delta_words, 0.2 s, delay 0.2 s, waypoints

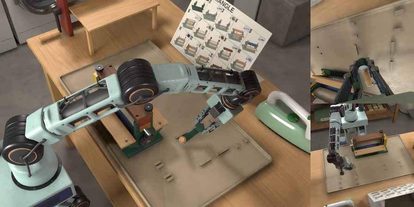R 169 1032 807, -37 91 17, 58 37 -73, 29. Base. Camera 1112, 0 75 66, 100 0 0

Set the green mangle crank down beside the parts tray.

R left 25 up 9 near 19 tipaway 14 ccw 11 tipleft 1 close 29 B500500500
